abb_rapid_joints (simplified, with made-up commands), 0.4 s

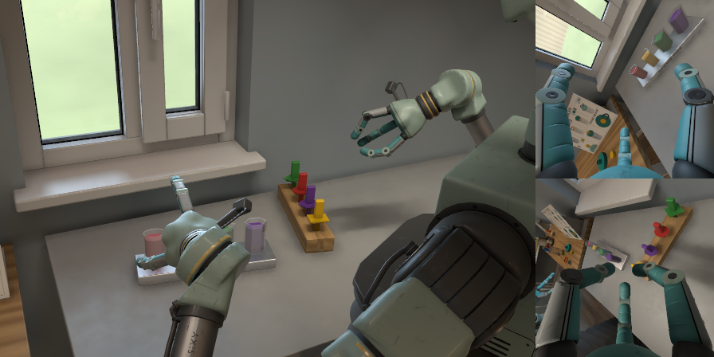R joints 11 50 27 127 -135 110 -51, 446 -363 267, 66 44 -61, -42 -46 -78, 28, tips 0 -24 146, 18 10 145, -18 10 145. L joints 27 47 -23 141 62 -74 110, 495 158 257, 77 -52 -37, -64 -64 -43, 142, tips 0 82 147, 71 -41 147, -71 -41 147. Torso joints 389. Base. Camera -60 692 759, 52 -72 -46, -79 -61 6
T_ROB_R: MoveAbsJ [11.4,49.9,27.0,127.0,-135.1,110.0,-51.2], v10, fine, tool0;
T_ROB_R: g_MoveTo 28.0;
T_ROB_R: Set_thumb [0.0,-24.3,145.7];
T_ROB_R: Set_index [18.2,10.5,145.1];
T_ROB_R: Set_middle [-18.0,10.4,145.1];
T_ROB_L: MoveAbsJ [26.6,47.1,-22.7,140.5,61.6,-74.4,109.6], v10, fine, tool0;
T_ROB_L: g_MoveTo 142.1;
T_ROB_L: Set_thumb [0.0,82.0,146.6];
T_ROB_L: Set_index [71.1,-41.1,146.5];
T_ROB_L: Set_middle [-71.1,-41.0,146.5];
Set_torso [388.8];
Set_base [0.0,0.0,0.0];

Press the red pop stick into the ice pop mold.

T_ROB_R: MoveAbsJ [20.2,49.6,16.1,120.1,-142.2,113.9,-34.2], v150, fine, tool0;
T_ROB_R: g_MoveTo 37.5;
T_ROB_R: Set_thumb [0.0,-26.6,146.6];
T_ROB_R: Set_index [23.1,13.4,146.6];
T_ROB_R: Set_middle [-22.9,13.3,146.6];
Set_base [0.1,-0.1,0.0];
